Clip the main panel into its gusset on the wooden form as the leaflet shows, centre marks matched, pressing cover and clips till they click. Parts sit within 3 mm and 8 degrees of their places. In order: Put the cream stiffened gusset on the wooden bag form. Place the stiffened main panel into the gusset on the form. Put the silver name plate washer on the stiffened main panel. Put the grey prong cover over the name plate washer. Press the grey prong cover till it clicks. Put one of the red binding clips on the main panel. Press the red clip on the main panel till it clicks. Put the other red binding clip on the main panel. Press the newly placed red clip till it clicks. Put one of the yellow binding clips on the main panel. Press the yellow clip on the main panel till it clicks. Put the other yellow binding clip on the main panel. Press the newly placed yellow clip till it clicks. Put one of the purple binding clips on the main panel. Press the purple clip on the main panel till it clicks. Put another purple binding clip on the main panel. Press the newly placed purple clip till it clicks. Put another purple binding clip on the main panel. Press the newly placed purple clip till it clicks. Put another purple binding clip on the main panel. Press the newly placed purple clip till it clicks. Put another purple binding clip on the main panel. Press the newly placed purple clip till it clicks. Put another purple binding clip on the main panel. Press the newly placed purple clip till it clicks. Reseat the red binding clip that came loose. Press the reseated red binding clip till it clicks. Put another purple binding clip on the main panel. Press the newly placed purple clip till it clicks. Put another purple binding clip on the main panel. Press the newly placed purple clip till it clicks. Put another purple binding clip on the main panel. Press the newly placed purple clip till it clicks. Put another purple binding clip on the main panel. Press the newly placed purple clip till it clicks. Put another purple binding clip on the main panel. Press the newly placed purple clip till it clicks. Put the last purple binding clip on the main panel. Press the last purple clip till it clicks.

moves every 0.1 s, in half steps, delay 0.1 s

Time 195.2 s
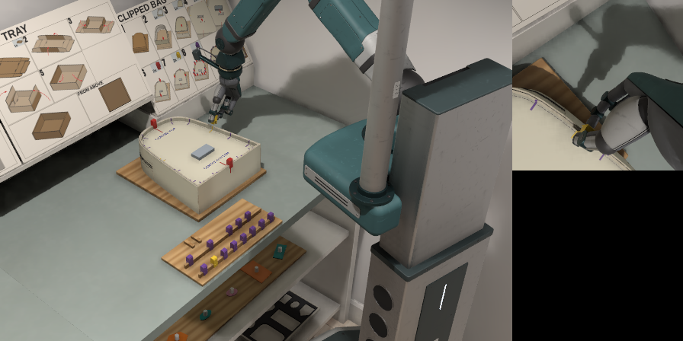C537 R476766661467580450542560568007t522519625i520541615m505540564e528642623

R498512498500498500500
hold
hold
hold
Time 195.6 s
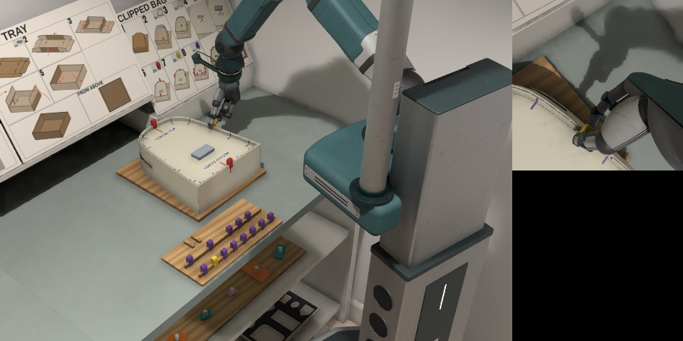C537 R476768661468580450540560569007t522519625i520541615m505540564e527644624

R500502500
R500504498500498500500
R500504498
hold
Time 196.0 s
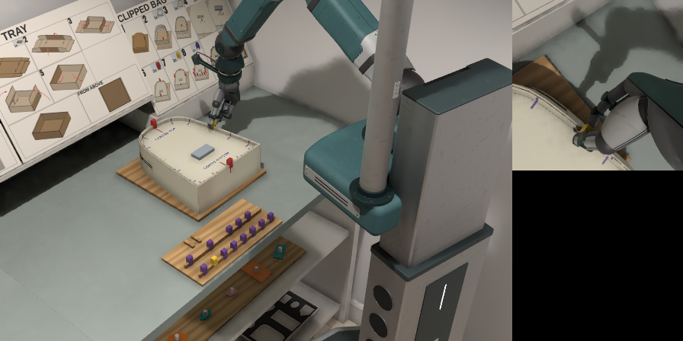C537 R476769660468580450540560570007t522519625i520541615m505540564e527644624

hold
hold
Rt503490500i500497498
Rt504490500i500496497
Rt504490499
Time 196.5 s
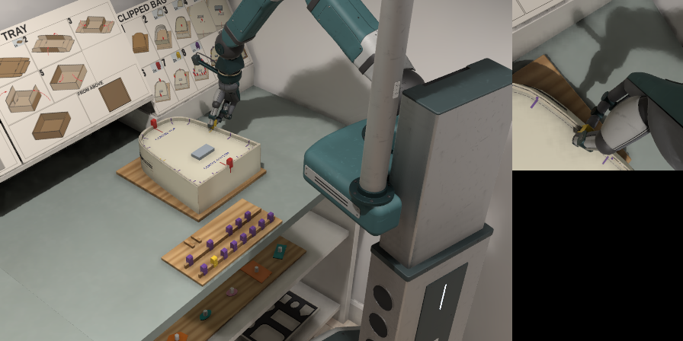C537 R476769660468580450540560570008t523517625i520540614m505540564e527644624

Rt500491499i500499499
Rt497495500i500501501
Rt496499500i500502501
Rt496501500i500502501
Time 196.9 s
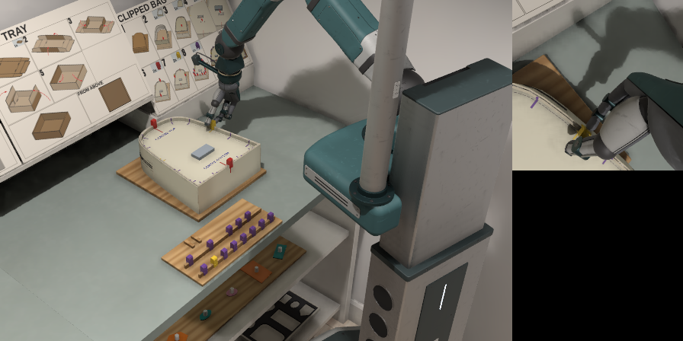C537 R476769660468580450540560570019t525505625i520538612m505540564e527644624

Ri500501501
Rt499501500
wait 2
R502490502t500502500
R503476504
